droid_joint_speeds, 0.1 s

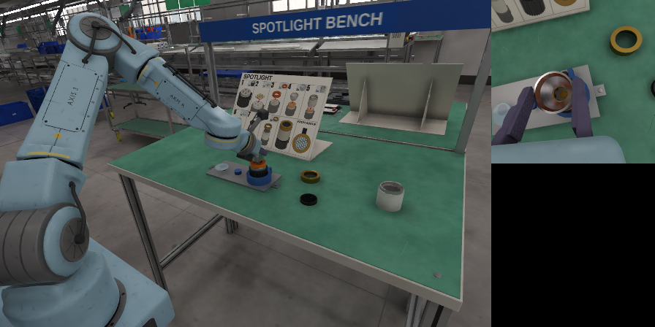R joints -37 48 -60 126 -28 -54 -104, 614 -56 113, 79 -5 -61, -6 -100 1, 47. Torso joints 521. Base. Camera 1 -463 457, 70 54 -46, 58 -81 -8

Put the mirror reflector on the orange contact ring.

[0.03, 0.01, 0.02, 0.00, 0.00, -0.06, -0.01, 0.43, 0.000, 0.000, 0.000, 0.00]
